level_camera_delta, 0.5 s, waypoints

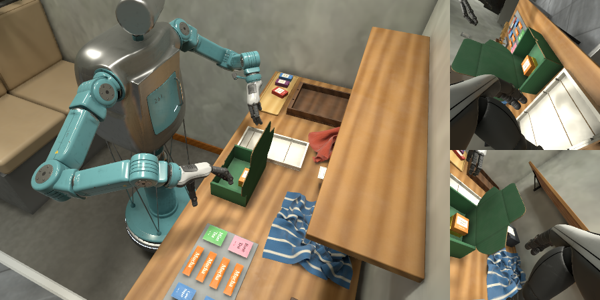R -36 730 559, 41 91 -6, 82 -33 47, 96, tips 15 -12 123, 21 106 124, 4 106 125. L 144 831 1033, 37 93 -6, 15 0 99, 81, tips 15 1 124, 21 -95 125, 4 -95 125. Base. Camera 965, 0 71 70, 100 0 0

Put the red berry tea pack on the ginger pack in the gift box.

R500500500500500500500t500500500 L576494687501441499500t500500500i500500500m500500500 B500500500
